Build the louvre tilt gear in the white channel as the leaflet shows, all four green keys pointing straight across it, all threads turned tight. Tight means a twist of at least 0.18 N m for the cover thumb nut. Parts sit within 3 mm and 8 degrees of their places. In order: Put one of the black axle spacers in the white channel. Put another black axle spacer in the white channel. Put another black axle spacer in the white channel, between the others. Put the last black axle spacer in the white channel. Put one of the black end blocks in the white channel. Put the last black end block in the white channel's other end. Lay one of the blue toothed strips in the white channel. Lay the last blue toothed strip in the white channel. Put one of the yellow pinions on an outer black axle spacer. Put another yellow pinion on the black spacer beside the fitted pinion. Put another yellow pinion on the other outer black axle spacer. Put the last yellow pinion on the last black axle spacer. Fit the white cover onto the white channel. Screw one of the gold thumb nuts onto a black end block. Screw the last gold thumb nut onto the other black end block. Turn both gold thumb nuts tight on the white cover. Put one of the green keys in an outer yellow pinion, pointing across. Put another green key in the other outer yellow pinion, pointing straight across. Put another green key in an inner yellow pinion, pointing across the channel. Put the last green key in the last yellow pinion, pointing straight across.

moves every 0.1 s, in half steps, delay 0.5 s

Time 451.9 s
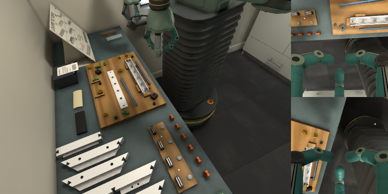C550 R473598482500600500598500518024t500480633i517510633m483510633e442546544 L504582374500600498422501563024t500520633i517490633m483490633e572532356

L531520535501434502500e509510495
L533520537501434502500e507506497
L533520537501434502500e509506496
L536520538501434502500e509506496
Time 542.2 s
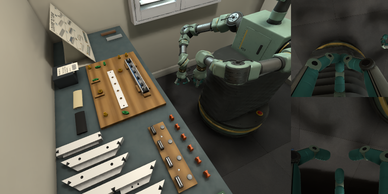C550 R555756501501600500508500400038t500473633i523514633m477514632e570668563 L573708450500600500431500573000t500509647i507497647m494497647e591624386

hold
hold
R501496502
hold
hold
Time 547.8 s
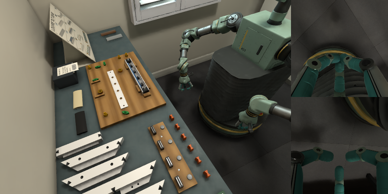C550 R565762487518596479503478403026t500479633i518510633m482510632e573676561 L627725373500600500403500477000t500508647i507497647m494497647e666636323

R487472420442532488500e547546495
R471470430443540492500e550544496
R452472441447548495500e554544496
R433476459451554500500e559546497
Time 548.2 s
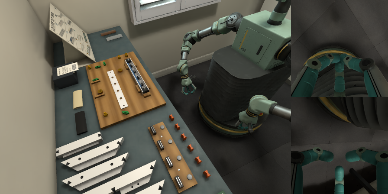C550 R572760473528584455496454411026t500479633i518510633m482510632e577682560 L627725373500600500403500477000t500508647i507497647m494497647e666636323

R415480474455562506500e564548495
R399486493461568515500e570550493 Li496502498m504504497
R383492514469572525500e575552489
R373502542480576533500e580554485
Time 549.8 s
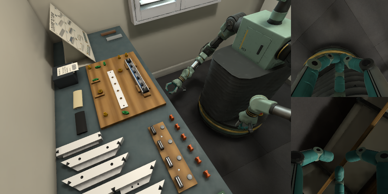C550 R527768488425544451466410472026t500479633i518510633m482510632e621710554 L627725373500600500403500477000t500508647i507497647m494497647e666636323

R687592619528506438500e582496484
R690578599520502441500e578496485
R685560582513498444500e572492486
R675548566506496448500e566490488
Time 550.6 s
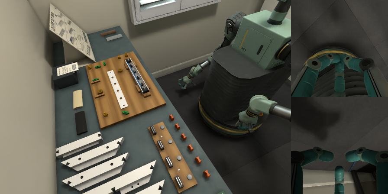C550 R571808541457590503421464450026t500479633i518510633m482510632e650712550 L627725373500600500403500477000t500508647i507497647m494497647e666636323

R590506517493494477500e530492495
R571502512494496483500e524494495
R550500509496498489500e516496496
hold
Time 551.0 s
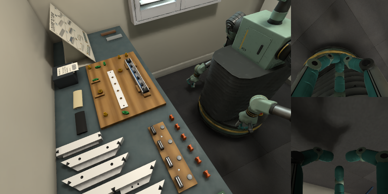C550 R595815550480598505416486448026t500479633i518510633m482510632e661710548 L627725373500600500403500477000t500508647i507497647m494497647e666636323

R514500503499500496500
hold
hold
R500498500
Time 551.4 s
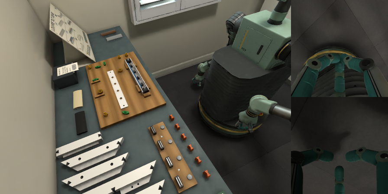C550 R615817554497600501416498445026t500479633i518510633m482510632e666709547 L627725373500600500403500477000t500508647i507497647m494497647e666636323

hold
hold
hold
hold
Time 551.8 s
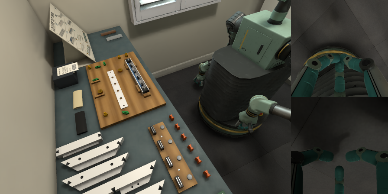C550 R618817555500600500417500445026t500479633i518510633m482510632e667708547 L627725373500600500403500477000t500508647i507497647m494497647e666636323

R500500500 Lm505503498
Lm505503498
Lm505504497
R500500500
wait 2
B501499501
B504495503
B510489506
B516482510
B522476514
B527471518
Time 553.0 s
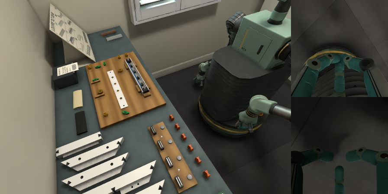C550 R618817554500600500417500445026t500479633i518510633m482510632e667708547 L627725373500600500403500477000t500508647i507497647m494497647e666636323

B531466521
B535461523
B540457525
B543454528
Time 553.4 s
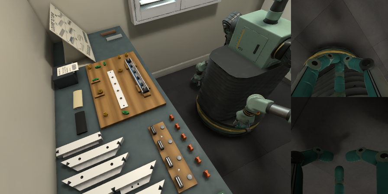C550 R610817557500600500418500443026t500479633i518510633m482510632e661708549 L623726375500600500403500474000t500508647i507497647m494497647e663636325

B546452530
B547450531
B548448531
B549448531
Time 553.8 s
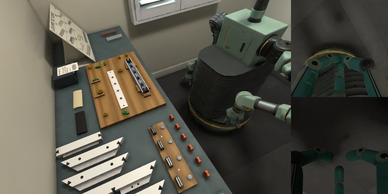C550 R585817561500600500422500438026t500479633i518510633m482510632e638708557 L610725381500600500405500468000t500508647i507497647m494497647e654636333

B549448531
B548449531
B546450530
B544453529
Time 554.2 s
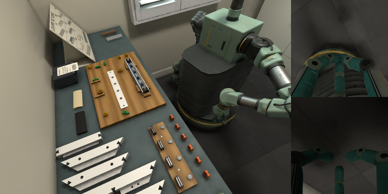C550 R550817565500600500428500431026t500479633i518510633m482510632e604708565 L591726387500600500408500460000t500508647i507497647m494497647e640636343

B541456527
B538460525
Li497503497 B533464522
B529469518
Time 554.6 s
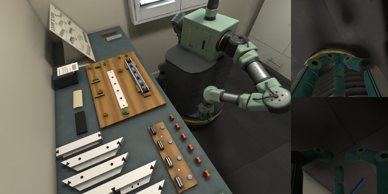C550 R518817566500600500433500425026t500479633i518510633m482510632e567708571 L573725392500600500412500452000t500508647i507497647m494497647e623636353

B524474515
Li496502498m504503497 B518480512
B512486509
B507492505
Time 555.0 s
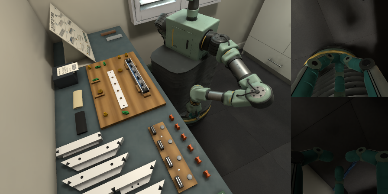C550 R483817563500600500440500420026t500479633i518510633m482510632e535708573 L554725395500600500417500445000t500508647i507497647m494497647e609636361

hold
Li496503498
hold
hold
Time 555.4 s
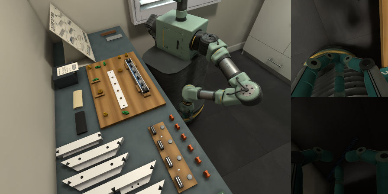C550 R467817561500600500444500417026t500479633i518510633m482510632e516708573 L544725396500600500419500441000t500508647i507497646m494497647e600636365

hold
R497508497
R492518495
R485534489
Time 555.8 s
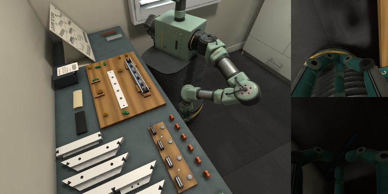C550 R465817561500600500444500417026t500479633i518510633m482510632e513708573 L543725396500600500419500441000t500508647i507497646m494497647e598636365

R479548484
R473560480
R471566479
R471562479500502500500
R476554481
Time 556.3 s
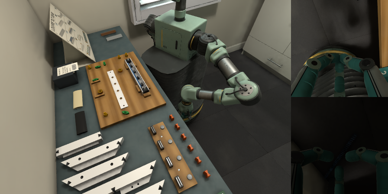C550 R464818560500600500444500417026t500479633i518510633m482510632e512709572 L543725396500600500419500441000t500508647i507497646m494497647e598636365

R482540486
R488526492
R492514497
hold
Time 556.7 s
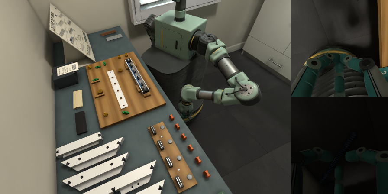C550 R461825558500600500444500417026t500479633i518510633m482510632e503713566 L543725396500600500419500441000t500508647i507497646m494497647e598636365

hold
hold
hold
R502506499
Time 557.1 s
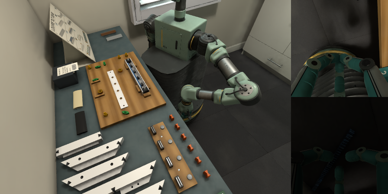C550 R458835555500600500444500417026t500479633i518510633m482510632e494716559 L543725396500600500419500441000t500508647i507497646m494497647e598636365

R502512499
R502520499
R500522500
R500522500 Lm505504498
R500518500
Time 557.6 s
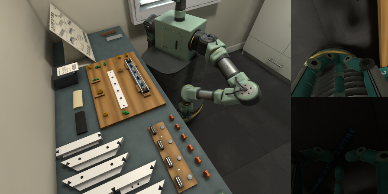C550 R457835555500600500444500417026t500479633i518510633m482510632e492716558 L543725396500600500419500441000t500508647i507497646m494497647e598636365

R500514500 Lm505504497
R500510500
R500508500
hold
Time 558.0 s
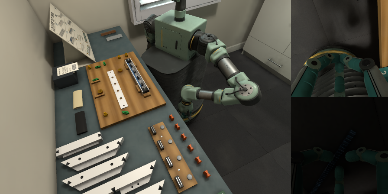C550 R457838555500600500444500417026t500479633i518510633m482510632e489717555 L543725396500600500419500441000t500508647i507497646m494497647e598636365

R500502500
hold
Rt500499500
hold
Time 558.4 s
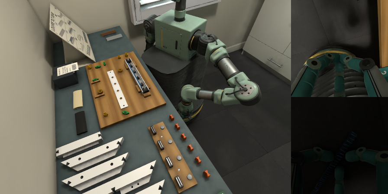C550 R457841555500600500444500417026t500479633i518510633m482510632e483717550 L543725396500600500419500441000t500508647i507497646m494497647e598636365

hold
Rt500504500i496498500m504498500
hold
Rt500504500
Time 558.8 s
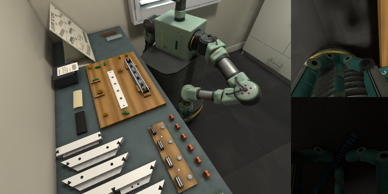C550 R457842555500600500444500417026t500480632i518510632m482510632e481717549 L543725396500600500419500441000t500508647i507497646m494497647e598636365

Rt500504500i496498500m504498500
Ri496498500m504498500
Rt500503500m504498500
Rt500498500i496498500m504498500
Ri496497500m502499500
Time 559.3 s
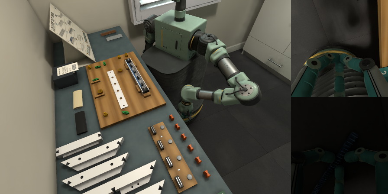C550 R457842555500600500444500417020t500482632i516509632m484509632e481717549 L543726396500600500419500441000t500508647i507497646m494497647e598636365

Ri496497500m499500500
Ri496497500m499500500
Rt500502499i498499498m503499498
Rt500505498i496498497m506497497
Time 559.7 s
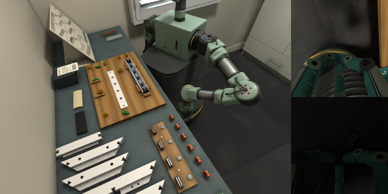C550 R457842555500600500444500417014t500485632i513508632m487508633e481717549 L543725396500600500419500441000t500508647i507497646m494497647e598636365

hold
Ri497497498
Rt500504498
Rm501497499 Lt500497498m504503497
Ri499496498
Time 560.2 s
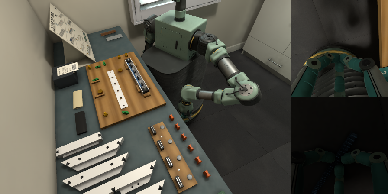C550 R457842555500600500444500417012t500483632i510506632m488507632e481717549 L543726396500600500419500441000t500508647i507497646m494497647e598636365

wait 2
Lt500496498
R502498499
R503498497
R507496495
R509490496m500496499
R510486498
R511480500
R509478501i500496499
